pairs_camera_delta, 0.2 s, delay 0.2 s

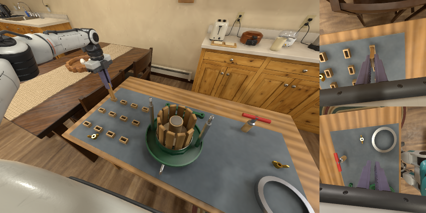R 406 59 231, 0 70 72, -62 56 -55, 12. L -308 -124 668, 0 70 72, 40 -66 64, 10. Base. Head 17 46. Camera 521, 0 -70 -72

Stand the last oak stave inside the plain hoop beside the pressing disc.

R: position x=+0 y=+0 z=+0 | L: position x=+0 y=-14 z=-14 grip=-10
